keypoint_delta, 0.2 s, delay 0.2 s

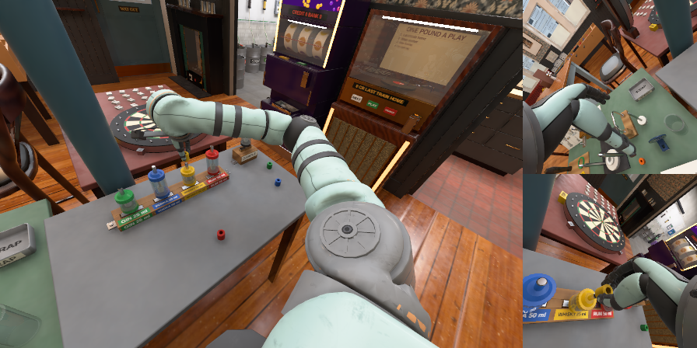R -189 363 463, -1 100 0, -17 0 99, 13, tips 13 26 105, 19 51 105, 4 52 105. L -481 230 27, 0 100 0, 79 0 -61, 81, tips 13 10 103, 18 -89 104, 3 -90 105. Base. Head -52 37. Camera 514, 7 67 74, 99 -11 0

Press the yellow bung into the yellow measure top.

R500502500497501511501501487t504523491i498486495m500492496 L500500500 B500500500
